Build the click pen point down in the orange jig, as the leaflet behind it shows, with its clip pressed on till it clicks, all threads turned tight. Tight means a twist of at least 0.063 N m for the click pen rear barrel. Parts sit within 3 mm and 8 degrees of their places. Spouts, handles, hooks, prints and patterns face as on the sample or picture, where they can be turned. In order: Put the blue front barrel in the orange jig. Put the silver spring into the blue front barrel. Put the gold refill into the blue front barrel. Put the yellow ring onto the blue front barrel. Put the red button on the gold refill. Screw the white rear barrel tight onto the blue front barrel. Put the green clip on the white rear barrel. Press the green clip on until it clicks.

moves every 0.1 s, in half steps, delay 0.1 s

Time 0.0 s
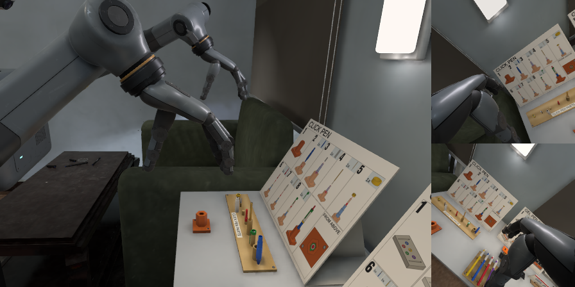C518 R488540359500600500598500520096t517487622i529606624m506607625r482607621e413544302 L506527463500600500402500480096t517513622i529394623m506393625r482393621e419501519

hold
R500496500 L500496500
R500486500e500486500 L500486500e500486500
R500474500e498472500 L500472500e500472500
R498462500e500462500 L498460500e500462500
R498452500e504456500 L498452500e500458498
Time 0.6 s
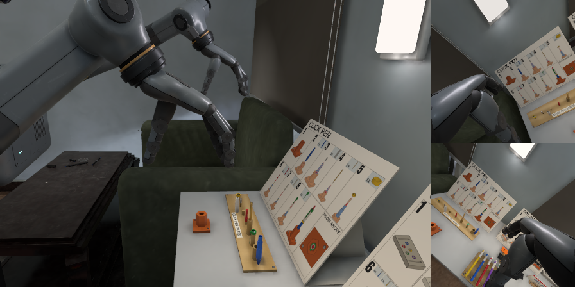C518 R488536359500600500598500520096t517487622i529606624m506607625r482607621e413541302 L506523463500600500402500480096t517513622i529394623m506393625r482393621e419497519

R500450500e504456500 L500452500e500458498
R500456500e502458500 L500458500e500460500
R500462500e500460500 L500462500e500460500
R500462500e500462500 L500460500e500460500
R500460500e500460500 L500458500e500460500
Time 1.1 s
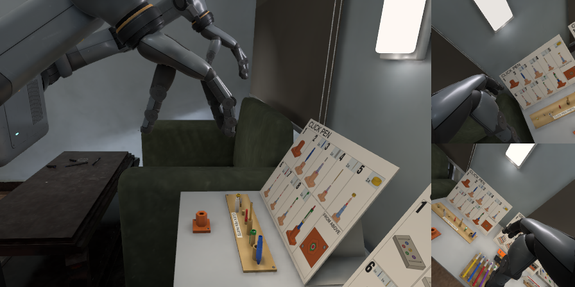C518 R488523359500600500598500520096t517487622i529606624m506607625r482607621e413529302 L506511463500600500402500480096t517513622i529394623m506393625r482393621e419486518

R500460500e500460500 L500460500e500460500
R500460500e500460500 L500462500e500460500
R500460500e500462500 L500462500e500462500
R498464500e500464500 L500464500e500464502
R498462500e500462500 L500460500e500462500
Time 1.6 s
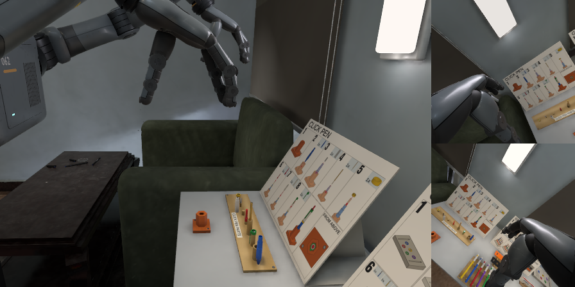C518 R488512359500600500598500520096t517487622i529606624m506607625r482607621e413518302 L506500463500600500402500480096t517513622i529394623m506393625r482393621e419475518

R500462502e500462500 L498462500e500462500
R500462500e500462500 L498464500e500462502
R500470500e496466500 L500470500e500462504
R500484500e494478500 L500482500e500474502
hold
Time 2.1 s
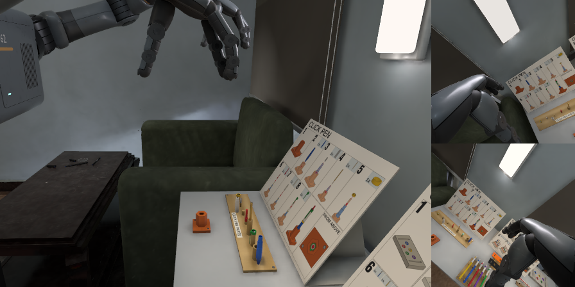C518 R488503359500600500598500520096t517487622i529606623m506607625r482607621e413508302 L506491463501600500402501480096t517513622i529394623m506393625r482393621e419465519

R500500500
hold
hold
hold
B503500496
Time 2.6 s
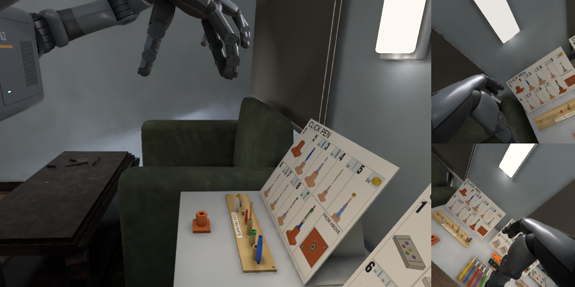C518 R488503359500600500598500520096t517487622i529606623m506607625r482607621e413507302 L506491463500600500402500480096t517513622i529394623m506393625r482393621e419464519

B512500483
B525499463
R508504496 L510504496 B535498447
B538498444
B534498453
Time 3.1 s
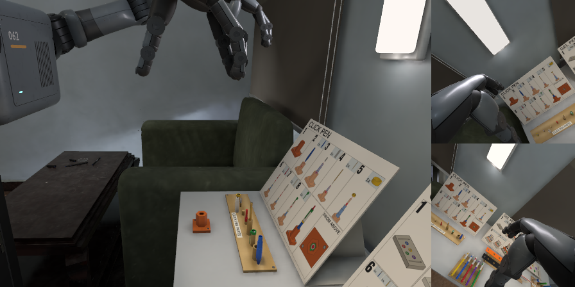C518 R492503346500600500600500508096t517487622i529606623m506607625r482607621e410507298 L522490447501600500400501492096t517513622i529394623m506393625r482393621e438464513

B524499468
L487492506 B511500487
R487490510 L485492510
hold
hold
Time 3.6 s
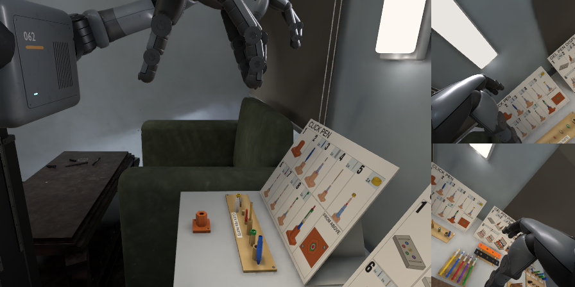C518 R494503336500600500600500500096t517487622i529606623m506607625r482607621e408507294 L532490434500600500400500500096t517513622i529394623m506393625r482393621e458464506

hold
hold
hold
hold
R496498503
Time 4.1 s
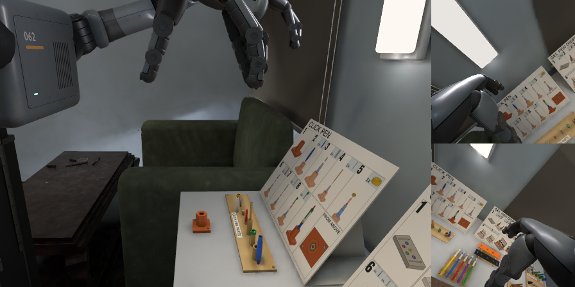C518 R495503336499600500600501500096t517487622i529606623m506607625r482607621e409507294 L532491434500600500400500500096t517513622i529394623m506393625r482393621e458464506

hold
hold
Lm500507500r500502500
Lm500533495r502520501
Lm500555474r504551488
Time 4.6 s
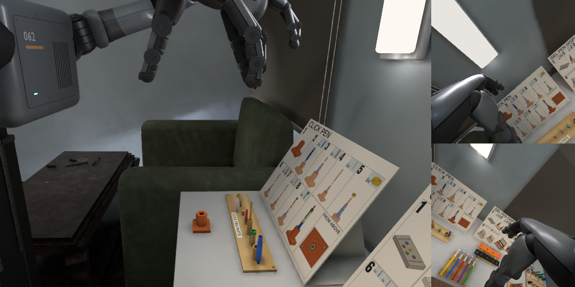C518 R494503336500600500600500500096t517487622i529606623m506607625r482607621e409507294 L532491434500600500400500500096t517513622i529394623m506398625r482395621e458464506

Li500501500m500550458r505561459
Lm500527462r503542450
Lm500509479
hold
Lm500501494r500501494
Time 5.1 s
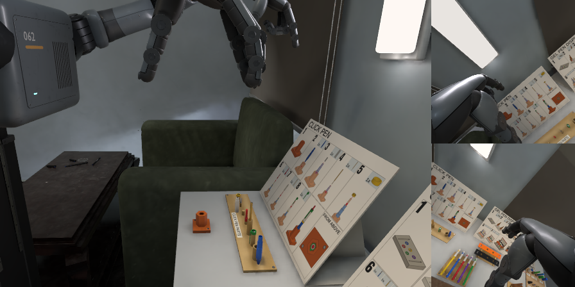C518 R494503336500600500600500500096t517487622i529606623m506607625r482607621e409507294 L532491434500600500400500500071t517513622i529395624m506456580r487460572e458464506

Lr500499495
L497502496498500500500
L496506484492502503500
L492512471483504506500
L486516458473504510500e505516503
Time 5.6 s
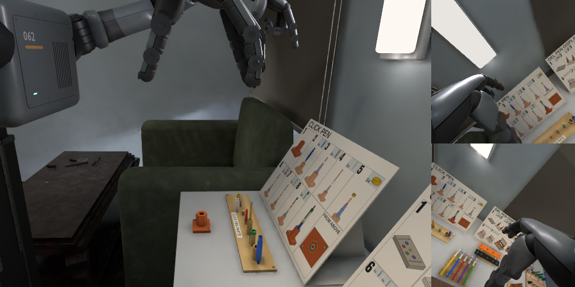C518 R494503336500600500600500500096t517487622i529606623m506607625r482607621e409507294 L531491432499600496400499501071t517513622i529395624m506456575r487459567e458464506

L480518442463504513500e505518503
L474516429454502519500e508526501
L469510420447500524500e508534503
L466500414437498529500e509540505
L464486414428494536500e507546507
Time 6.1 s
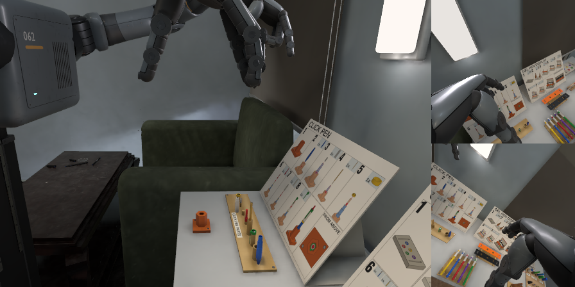C518 R494503336500600500600500500096t517487622i529606623m506607625r482607621e409507294 L524495412483588457402484506071t517513622i529395624m506456575r487459567e460471506

L466470418422490545500e507556507
L476452429416484552500e505558507
L492438445410478561500e501562510
L509426466405472572500e500566512
L531420494407468584500e495562511
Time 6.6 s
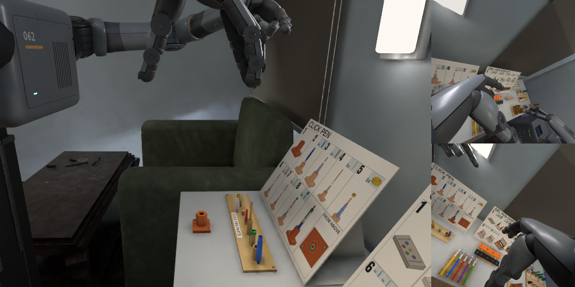C518 R494503336500600500600500500096t517487622i529606623m506607625r482607621e409507294 L518481391467518407417448520071t517513622i529395624m506456575r487459567e462485508

L549420519406466596500e491560511
L562432540406464608500e488556514
L569452557406466620500e484546518
L568484565409470628500
L564518566415474629500
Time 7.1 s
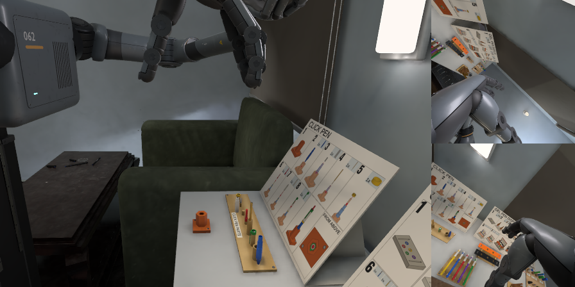C518 R494503336500600500600500500096t517487622i529606623m506607625r482607621e409507294 L535461400529434431474425561071t517513622i529395624m506456575r487459567e459499511

L557554563417476631500
L544586556421476630500
L523612547427476627500
L501630536435474624500
L480640527442472621500
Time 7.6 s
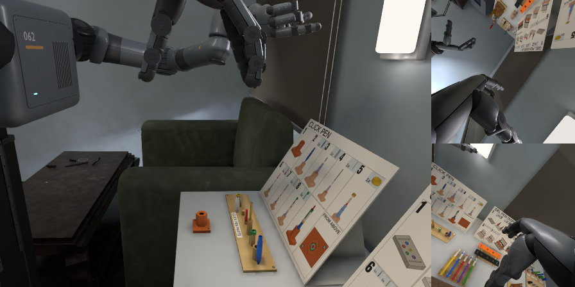C518 R494503336500600500600500500096t517487622i529606623m506607625r482607621e409507294 L549484418598489485513489598071t517513622i529395624m506456575r487459567e454505516

L458642520449470614500
L439636515458468607500
L425626511465468600500e486512512
L417614510475468592500e486506514
L415600510483470583500e488506512
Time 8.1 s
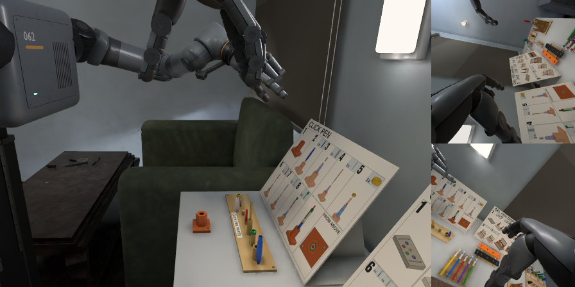C518 R494503336500600500600500500096t517487622i529606623m506607625r482607621e409507294 L532524423564577498471527592071t517513622i529395624m506456575r487459567e450511520

L414584508490474572500e489508510
L420568507494476561500e491506507
R500498500 L430552506497480551500
L442538506499484538500
L456528506500488528500
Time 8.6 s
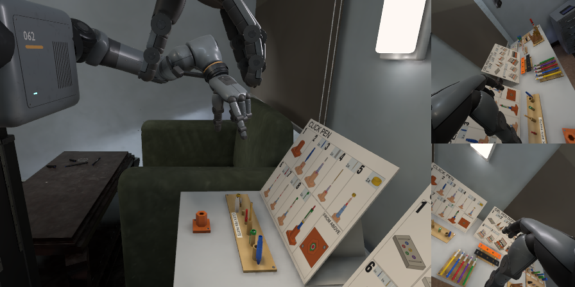C518 R494503336500600500600500500096t517487622i529606623m506607625r482607621e409507294 L509544425511599499440507580071t517513622i529395624m506456575r487459567e447513523

L474516504501494518500
L490504501501498508500
hold
hold
hold
R498522514497496496500t500501500i500499500m500499500r500499500 L514514496t500499500i500503501
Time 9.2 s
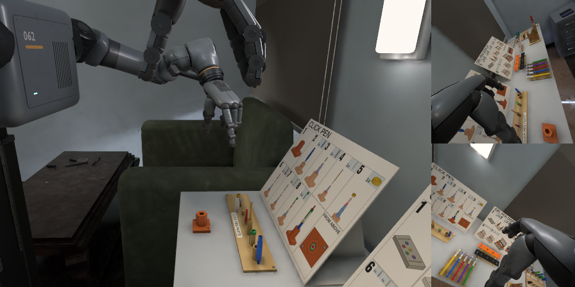C518 R494503336500600500600500500096t517487622i529606623m506607625r482607621e409507294 L503547426500600500436500577071t517513622i529395624m506456575r487459567e446514523

R496546531495492491500t500504501i500496501m500495500r500495500 L529532490t500494502i499512502
R498566545492488487500i500495501 L540548484t500488502i499516499
R497576549492486485500t500508501i499492501m500495500r500495500e473548510 L546556483t500486501i499513497
R497558535494490489500t500509501m500495500r500495500e496582527 L533544489t500490499i499510490
R497532521497494494500i500495500m500495500r500495500e526610553 L517524494t500492494i499511486
